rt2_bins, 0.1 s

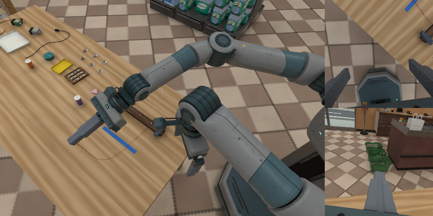R 1012 -193 323, 86 36 -36, 39 -92 0, 0. L 678 -90 298, 0 0 -100, 0 -100 0, 128. Camera 821 119 899, -16 -54 -83, -97 23 4

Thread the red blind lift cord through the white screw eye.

0 127 127 110 126 133 127 255 128 128 128 128 128 128 0
